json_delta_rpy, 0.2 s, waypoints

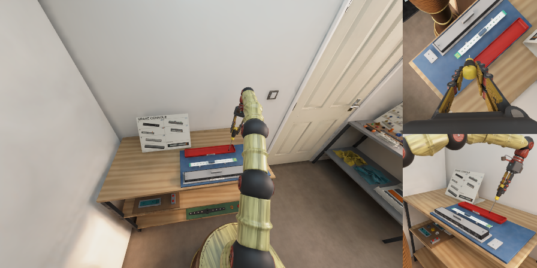R 669 -370 236, -21 30 -93, 81 58 0, 30. Camera 60 153 901, 68 -28 -68, -38 -93 0

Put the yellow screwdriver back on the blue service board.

{"arm": {"position": {"x": -23.3, "y": -65.3, "z": -5.6}, "rotation": {"roll": 2.0, "pitch": 1.1, "yaw": -26.5}, "grip": 0.00}}
